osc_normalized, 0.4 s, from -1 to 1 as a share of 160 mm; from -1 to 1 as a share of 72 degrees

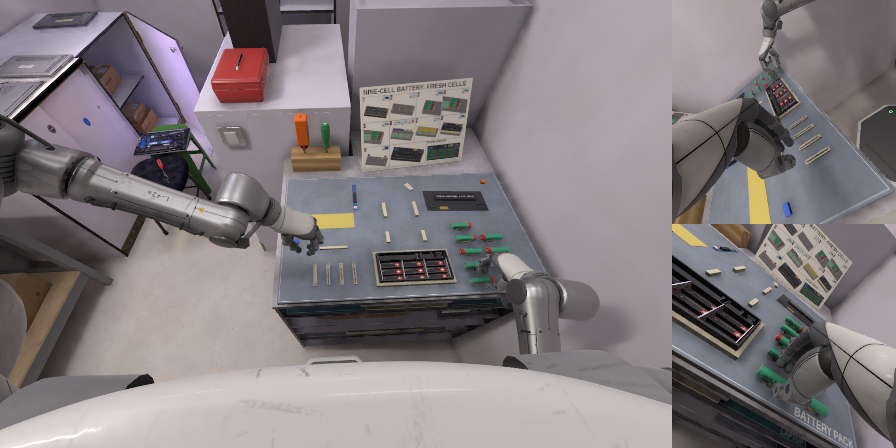R 378 -444 52, 7 0 -100, 100 1 7, 25, tips 15 30 134, 25 71 135, 6 71 135, -11 43 71. L 444 68 147, 0 0 -100, 2 100 0, 12, tips 16 -36 134, 25 -65 135, 6 -65 135, -11 -44 71. Base. Camera 124 -3 751, 55 -2 -84, -4 -100 0

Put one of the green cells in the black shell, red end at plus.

[0.003, 0.001, -0.066, 0.000, 0.000, 0.000, 0.52, 0.000, 0.000, 0.000, 0.000, 0.000, 0.000, 0.000, 0.000, 0.000, 0.000, 0.000, 0.000, 0.000, 0.000, 0.000, 0.000, 0.000, 0.000, 0.77, 0.000, 0.000, 0.000, 0.000, 0.000, 0.000, 0.000, 0.000, 0.000, 0.000, 0.000, 0.000, 0.000, 0.000, 0.000]
